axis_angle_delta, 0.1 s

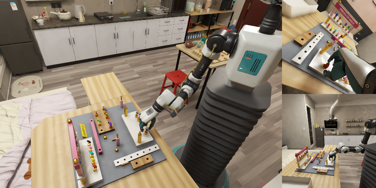R 411 -346 68, 4 -4 -100, 86 -51 6, 17, tips 15 24 124, 15 70 126, 6 43 72, -10 40 65, -21 39 59. Base. Camera 949 -52 801, -66 -42 -62, -57 82 5

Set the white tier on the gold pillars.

position: 0.0 0.0 2.6; gripper: 1.7; thumb: 0.0 0.0 0.0; index: 0.0 0.0 0.0; middle: 0.0 0.0 0.1; ring: 0.0 0.0 0.1; little: 0.0 0.0 0.0
base: 0.0 0.0 0.0
